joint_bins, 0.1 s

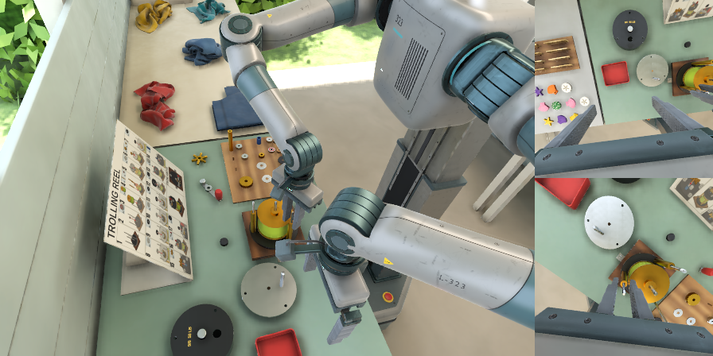R joints 83 -7 -110 100 -100 73 79, 418 157 128, 0 0 -100, 50 -86 0, 26. L joints 116 76 -125 124 89 -78 47, 452 431 266, 0 0 -100, 0 -100 0, 128. Torso joints 864. Base. Camera 626 639 874, -18 -65 -74, -97 23 3

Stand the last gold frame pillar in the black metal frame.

134 132 134 134 134 132 128 51 128 128 128 128 128 128 128 255 128 128 128 128
